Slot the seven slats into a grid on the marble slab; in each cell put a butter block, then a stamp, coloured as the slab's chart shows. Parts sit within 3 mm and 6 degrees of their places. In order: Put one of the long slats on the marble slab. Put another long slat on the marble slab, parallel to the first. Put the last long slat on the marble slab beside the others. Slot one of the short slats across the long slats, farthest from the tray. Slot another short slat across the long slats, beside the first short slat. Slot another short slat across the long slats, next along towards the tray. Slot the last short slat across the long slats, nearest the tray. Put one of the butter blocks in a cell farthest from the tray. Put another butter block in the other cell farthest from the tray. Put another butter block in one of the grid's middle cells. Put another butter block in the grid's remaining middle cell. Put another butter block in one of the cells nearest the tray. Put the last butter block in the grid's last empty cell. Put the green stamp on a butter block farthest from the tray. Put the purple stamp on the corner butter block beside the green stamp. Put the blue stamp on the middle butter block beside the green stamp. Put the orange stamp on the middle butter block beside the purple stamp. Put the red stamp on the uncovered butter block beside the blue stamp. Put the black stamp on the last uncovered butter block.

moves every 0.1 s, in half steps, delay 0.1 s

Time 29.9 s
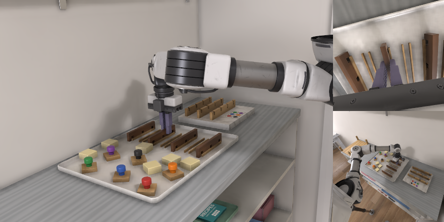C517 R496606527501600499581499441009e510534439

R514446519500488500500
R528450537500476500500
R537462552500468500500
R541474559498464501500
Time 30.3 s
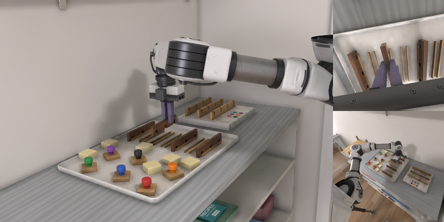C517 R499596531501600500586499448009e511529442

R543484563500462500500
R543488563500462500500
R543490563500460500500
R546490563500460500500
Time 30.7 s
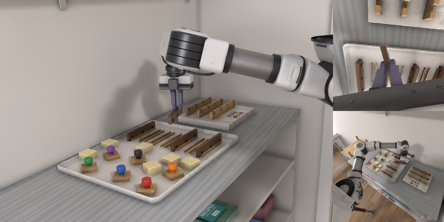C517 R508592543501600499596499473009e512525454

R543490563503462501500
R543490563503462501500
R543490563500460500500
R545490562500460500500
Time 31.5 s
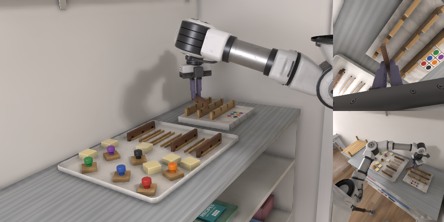C517 R526588569501600498595499530009e519522480

R543492563503460501500
R543494563503462501500
R543498563500462500500
R545502562500462500500
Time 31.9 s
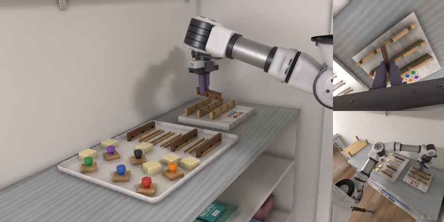C517 R535587583501600499583500556009e526522493

R544512560500462500500
R539520556500464500500
R528526541500474500500
R516526526501484502500
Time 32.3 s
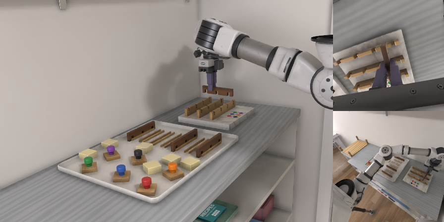C517 R544589595501600498564501576009e535524506

R506516510
R502506503502498499500
R500500500
hold
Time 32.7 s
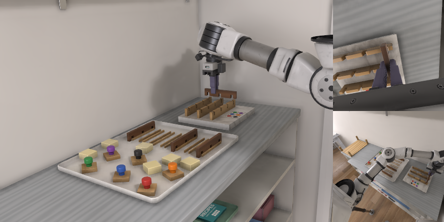C517 R546593598501600499559501581009e537526509

hold
hold
R500506500
R499514498
R499522498
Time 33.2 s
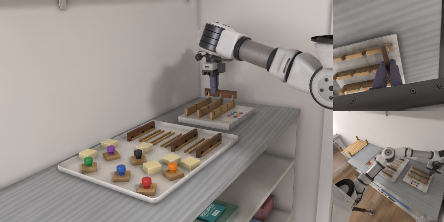C517 R546593598501600499559500581009e537527509

R500526500
R500524500
R500520500
R500518500
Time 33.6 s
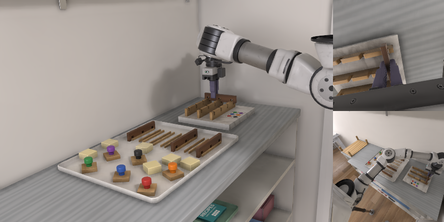C517 R546598598501600499559500581009e536529509

R500520500
R500518500
R500512500
hold
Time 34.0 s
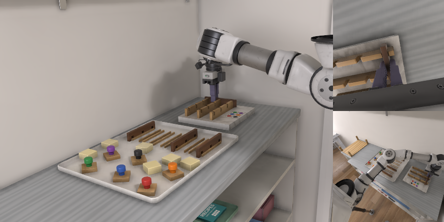C517 R546602598501600499559500581009e536531509

hold
R498502501500500500518
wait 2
R500502500
hold
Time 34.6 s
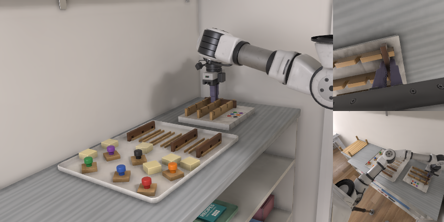C517 R546602598501600499559500581015e536531510

hold
hold
hold
R500478500
R500458496500502500500
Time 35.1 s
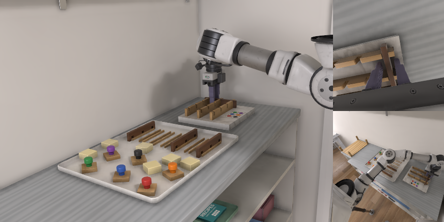C517 R546602598501600499559500581027e536531509

R491450475500514500500
R481458450500526500500
R473470434500534500500
R473480430500538500500
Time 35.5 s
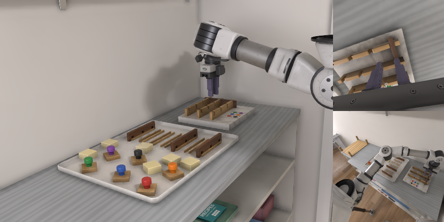C517 R544593592501600500568500573027e533526504

R474490427500538500500
R472496428498538501500
R472498428498538501500
R472500428499538498500
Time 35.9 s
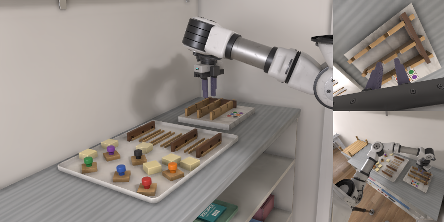C517 R538590576500600500586500551027e524522490

R471502426499538498500
R471502426500540500500
R474502427498540501500
R474500427497538499500
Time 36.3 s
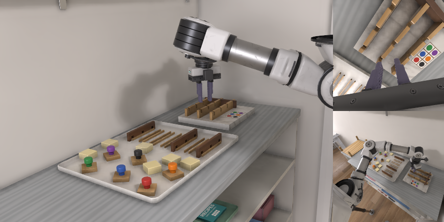C517 R532590561501600500597499524027e517521474

R472502428499538498500
R472502428500538500500
R471502426500538500500
R471500426498538501500
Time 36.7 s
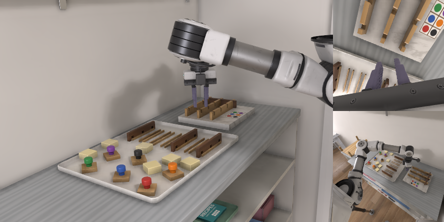C517 R527591546501600500600499497027e514521459

R474500427497538499500
R474502427499540498500
R472506428500540500500
R472512428500538500500
